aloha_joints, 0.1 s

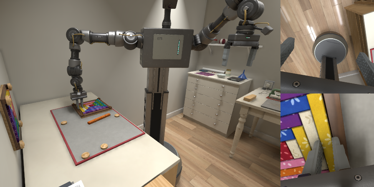R joints 32 98 -110 101 -13 -3 -124, 96 -654 47, 0 1 -100, 52 -85 -1, 19. L joints 129 12 -127 79 -72 43 151, 589 183 469, 0 0 -100, 0 -100 0, 110. Torso joints 859. Base. Camera 1197 -325 562, -93 12 -35, 12 99 3
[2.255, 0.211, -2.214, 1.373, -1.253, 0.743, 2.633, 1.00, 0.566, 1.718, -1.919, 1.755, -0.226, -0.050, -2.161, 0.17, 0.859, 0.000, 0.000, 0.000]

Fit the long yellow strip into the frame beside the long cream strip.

[2.255, 0.211, -2.214, 1.374, -1.253, 0.743, 2.633, 1.00, 0.566, 1.718, -1.919, 1.755, -0.226, -0.050, -2.161, 0.27, 0.859, 0.000, 0.000, 0.000]
